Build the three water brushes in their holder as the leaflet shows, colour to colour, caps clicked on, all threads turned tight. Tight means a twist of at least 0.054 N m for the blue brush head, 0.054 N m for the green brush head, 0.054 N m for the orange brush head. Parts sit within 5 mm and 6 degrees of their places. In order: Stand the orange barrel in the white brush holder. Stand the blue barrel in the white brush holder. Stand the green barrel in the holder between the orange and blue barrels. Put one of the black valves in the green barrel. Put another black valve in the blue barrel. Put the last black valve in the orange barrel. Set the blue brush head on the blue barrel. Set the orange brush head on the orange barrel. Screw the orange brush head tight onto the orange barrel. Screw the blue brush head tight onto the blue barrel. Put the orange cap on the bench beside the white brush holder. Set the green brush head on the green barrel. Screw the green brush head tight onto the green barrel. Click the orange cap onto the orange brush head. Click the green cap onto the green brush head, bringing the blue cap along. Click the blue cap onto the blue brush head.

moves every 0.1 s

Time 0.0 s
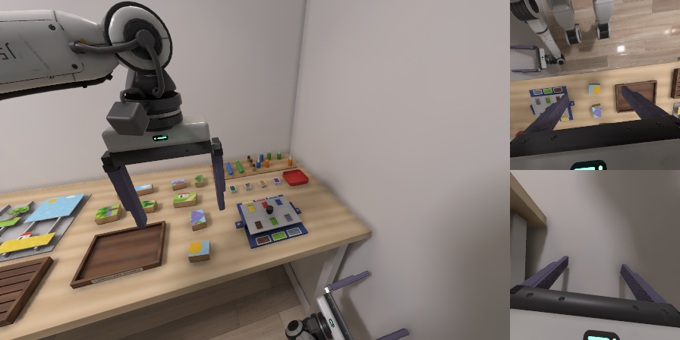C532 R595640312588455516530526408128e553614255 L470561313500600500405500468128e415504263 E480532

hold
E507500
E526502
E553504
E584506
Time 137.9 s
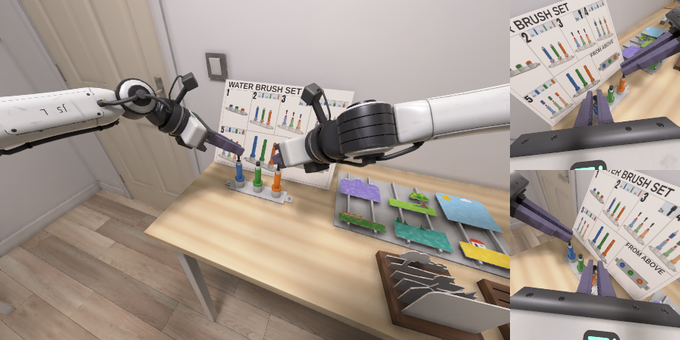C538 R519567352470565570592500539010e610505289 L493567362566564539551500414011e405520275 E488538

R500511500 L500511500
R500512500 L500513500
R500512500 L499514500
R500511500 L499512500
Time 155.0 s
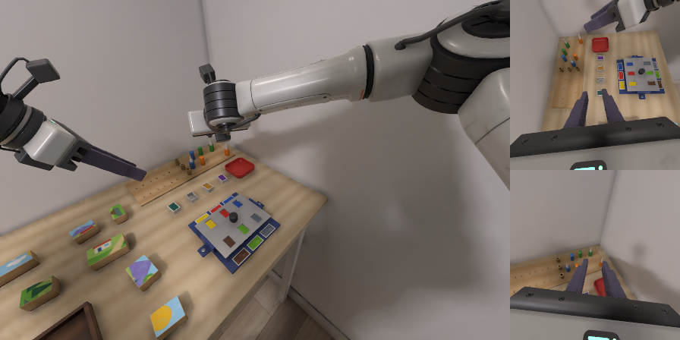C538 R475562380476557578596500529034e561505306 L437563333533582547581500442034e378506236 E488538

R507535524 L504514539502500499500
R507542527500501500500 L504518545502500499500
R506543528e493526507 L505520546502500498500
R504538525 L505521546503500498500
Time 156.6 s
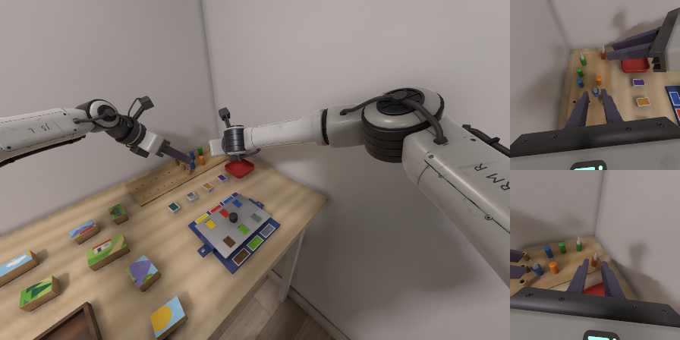C538 R478590400477558578596500528031e555525311 L444587381538577552581500441031e402526274 E488538

R497507510500501501500 L505510506500501500500
R495511514 L507514509
R495512516 L507515510
R496510514 L507513509
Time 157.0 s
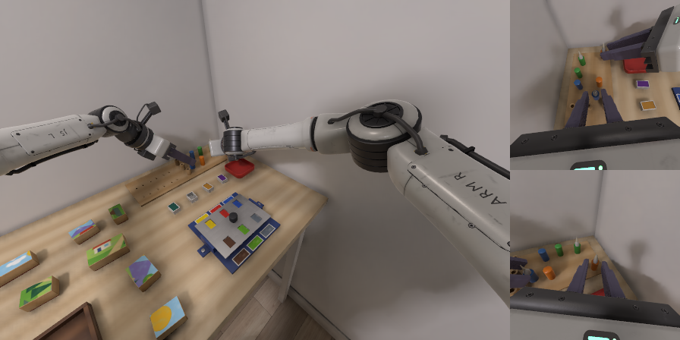C538 R476594405477558579596500527031e550530311 L447592385539577551580500440031e406530277 E488538

R497507510501500500482 L505510507501500501482
R498504506 L503506504
R499502503 L501503502
hold
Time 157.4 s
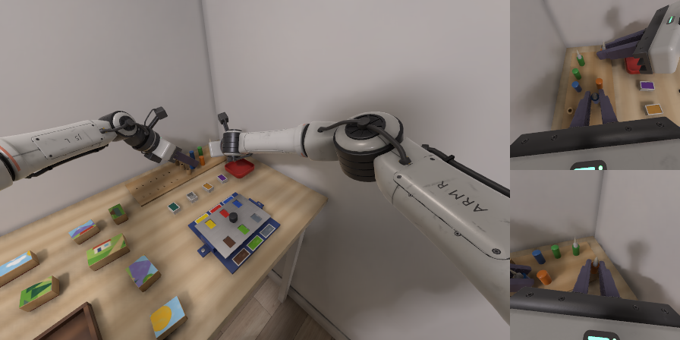C538 R475596408477557579596500528018e547533311 L448596387538577552580501440019e409532279 E488538

hold
hold
R500500500500500500493 L500500500500500500493
R500500500499500500504 L500500500500500500504
hold
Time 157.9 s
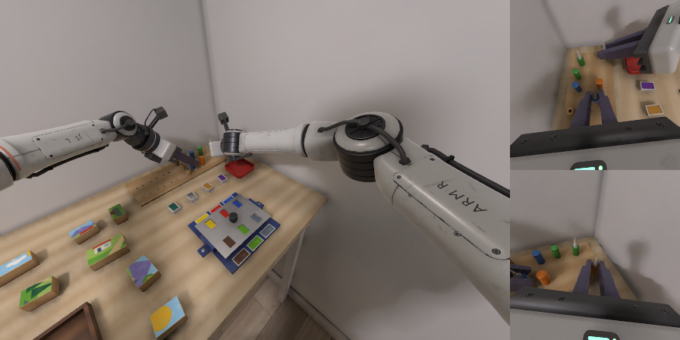C538 R475596408477557579596500528018e547534311 L449596387538577552580501440019e409532279 E488538

R500500500500500500500
hold
hold
hold
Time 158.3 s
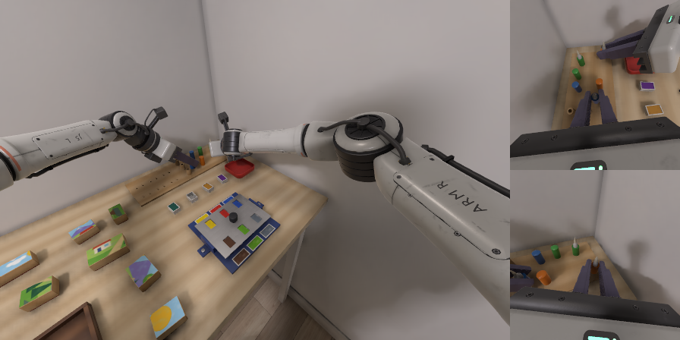C538 R475596408477557579596500528018e547533311 L449596387538577552580501440019e409532279 E488538

R500493500 L500493500
R500484499 L500484499
R500474490e509477500 L499476491e491479493
R500467481 L497472481
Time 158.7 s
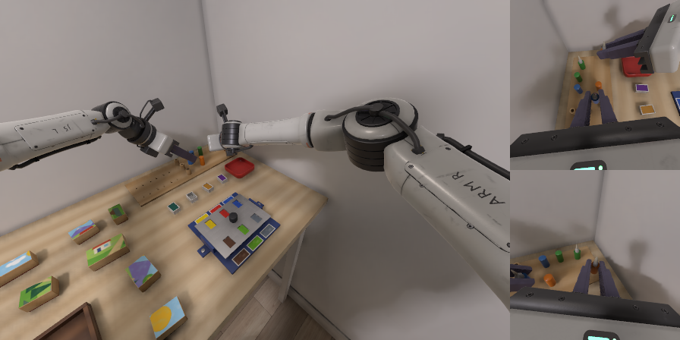C538 R475587405477557579596500528018e548528311 L448588384538577552580501441019e407528277 E488538

R500462473 L495470470
R500460468 L494471463499500499500
R500459465 L494472460
R500459465e514466491 L493473458
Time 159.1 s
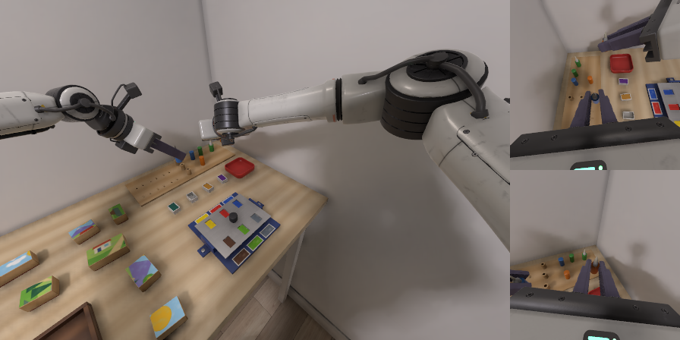C538 R475572394477557579596500528018e557514309 L446577371538576552581500441019e395516265 E488538

R500461465e512467489 L493475457
R500464466 L493476457
R499474474 L494476457
R500485483 L493478457
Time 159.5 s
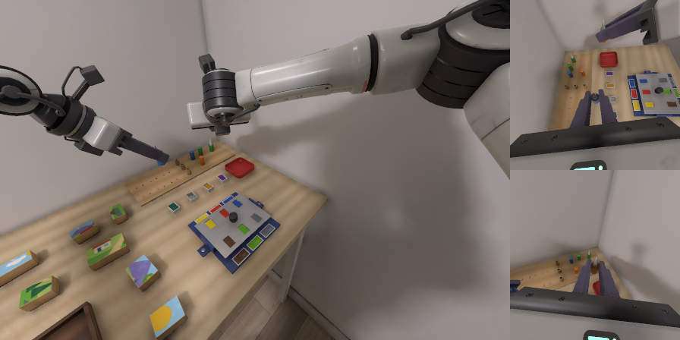C538 R475557380477557579596500528018e561502305 L443566352538576553581500441019e384508249 E488538

R499494492 L493480458e483492463
L493482460
L495488470
R500501500 L497495481
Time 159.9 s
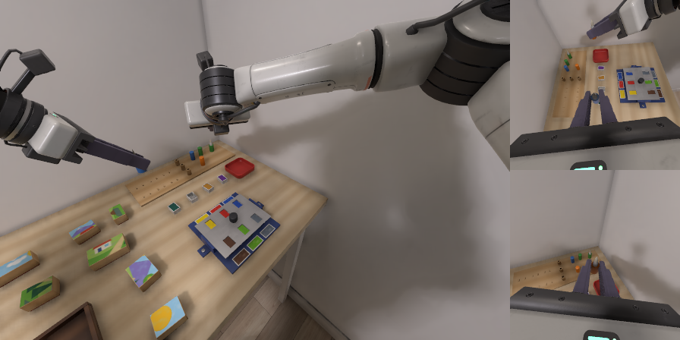C538 R475556378477557579596500528018e561501305 L440558336538576552581500441019e378507235 E488538

L499499492
L499500498
hold
hold
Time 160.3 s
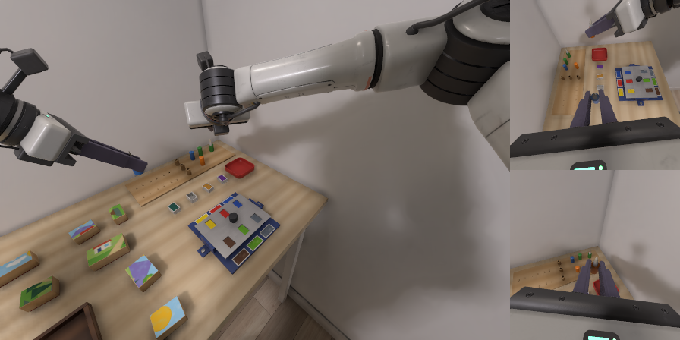C538 R475556378477557579596500528018e561501305 L440558333538577552580500441019e377507233 E488538

hold
B500500502
B500500506
L500500500 B500500512
B500500517
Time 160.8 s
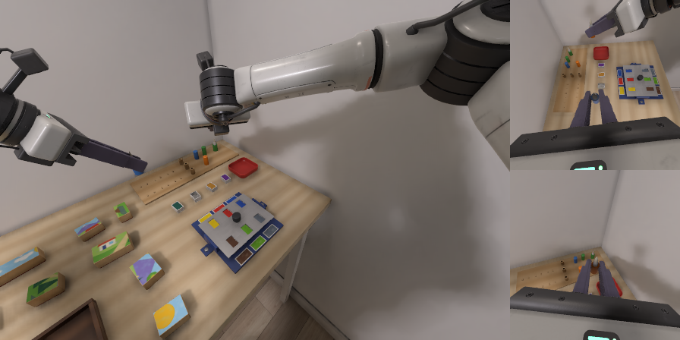C538 R475556378477557579596500528018e562501304 L440558333538577552580500441019e377507234 E488538

B500500521
B500500526
R499500500 B500500530
L499500499 B500500535
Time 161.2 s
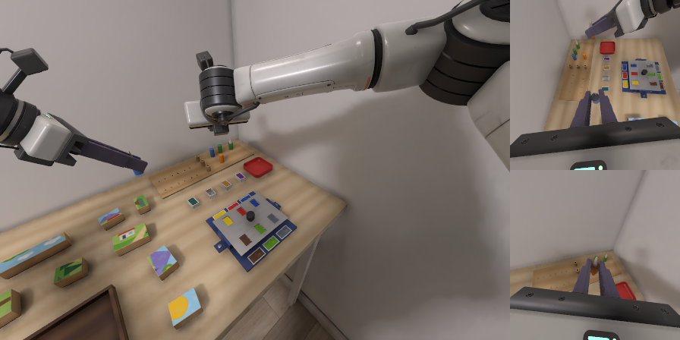C538 R475556378477557579596500528018e561501305 L440558333538577552580500441019e377507233 E488538

B500500539
B500500544
B500500548
R499499500500499500500 B500500552
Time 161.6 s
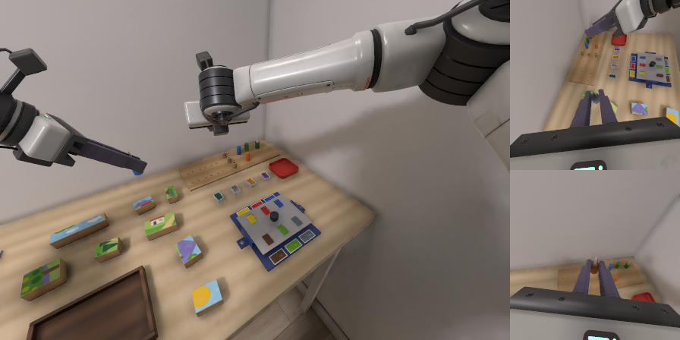C538 R475556378477557579596500528018e563501304 L440558333538576552580500441019e377508235 E488538

B500500555
B500500559
R500500499 B500500562
L499500500 B500500565
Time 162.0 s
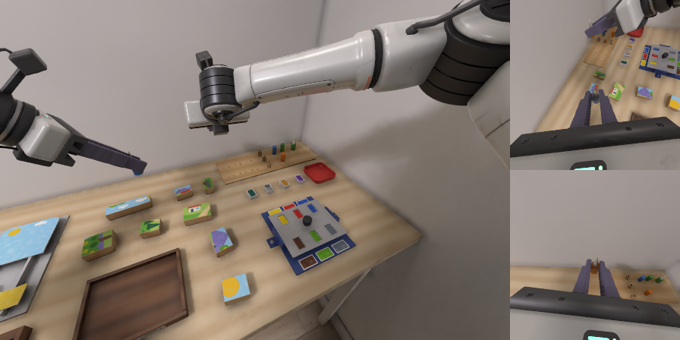C538 R475556377477557578596500528018e561501305 L440558333538576552580500441019e377508233 E488538

B500500569
B500500572
R499500500 B500500574
B500500576
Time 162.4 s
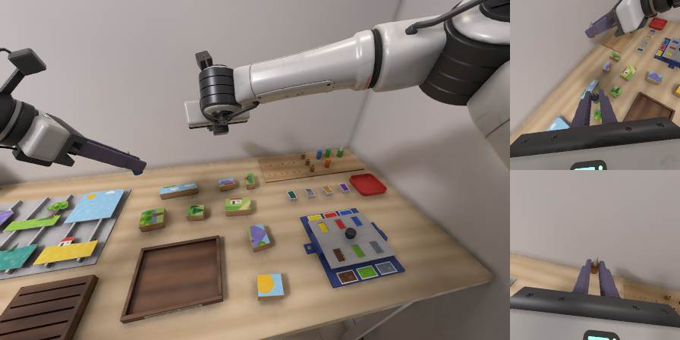C538 R475556377477557579596500528018e561501305 L439558333538576552580500441019e377508233 E488538

B500500578
B500500580
B500500582
L500500499500499501500 B500500584
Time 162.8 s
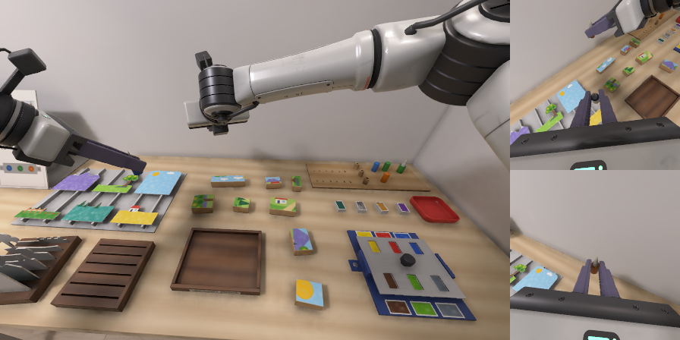C538 R475556377477557578596500528018e564501303 L439558333538576552581500441019e377508237 E488538

B500500585
B500500585
L500500500 B500500585
B500500586
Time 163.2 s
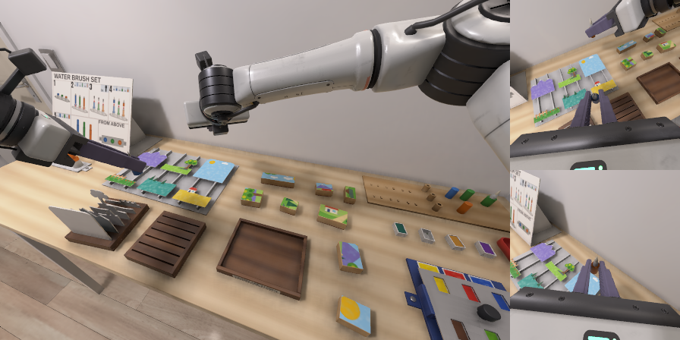C538 R475556377477557578596500528018e564501303 L439558333537577552581501441019e377507237 E488538

B500500586
B500500586
B500500585
B500500585
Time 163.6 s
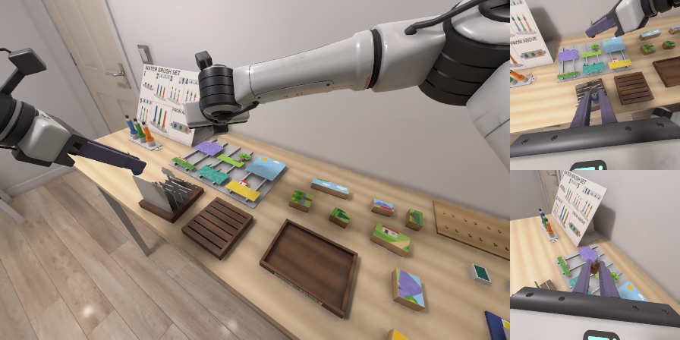C538 R475556377477557579596500528018e564501303 L439558333537577552581501441019e377507237 E488538

B500500584
B500500582
B500500580
B500500578
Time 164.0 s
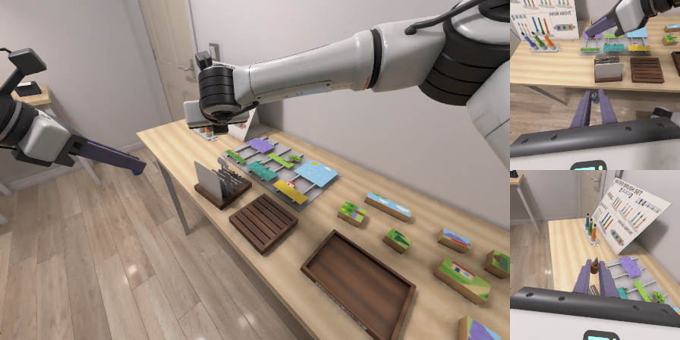C538 R475556377477557579596500528018e561501305 L439558333537577552581501441019e377507232 E488538

B500500576
B500500574
B500500572
B500500569
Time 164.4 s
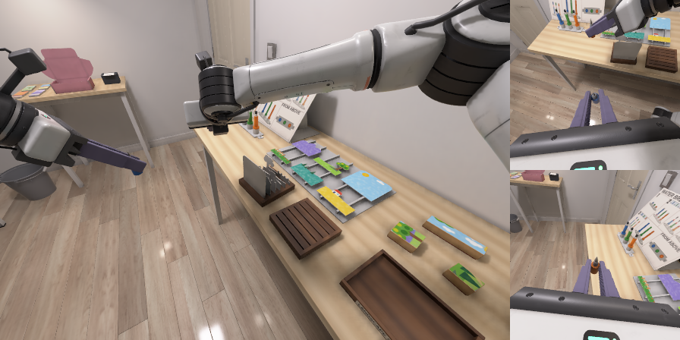C538 R475556377477557579596500528018e564501303 L439558333537577552581501441019e377507236 E488538

B500500565
L501500500 B500500562
R501500500 B500500559
B500500555
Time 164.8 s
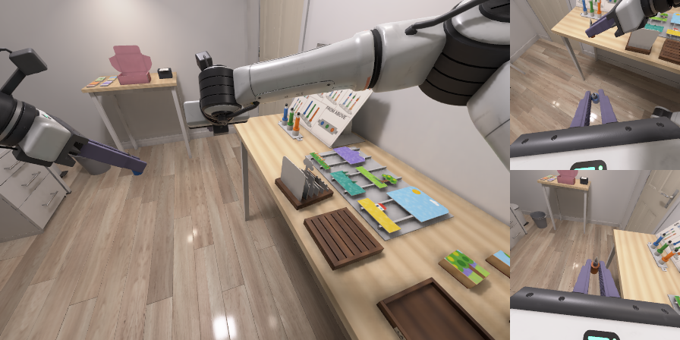C538 R475556377477557579596500528018e563501304 L440558333537577552581501441019e377507235 E488538

B500500551
B500500548
B500500544
B500500539
